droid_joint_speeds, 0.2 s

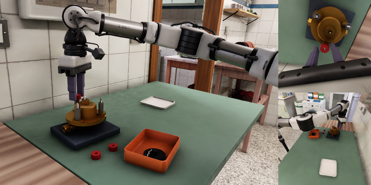R joints 16 99 -86 69 -83 97 -146, 831 198 975, 0 0 -100, -33 94 0, 35. Torso joints 609. Base. Camera 322 626 1183, 53 -80 -29, -83 -56 5

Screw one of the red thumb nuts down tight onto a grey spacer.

[0.00, -0.02, 0.02, -0.01, -0.02, 0.01, -0.85, 1.00, 0.000, 0.000, 0.000, 0.00]
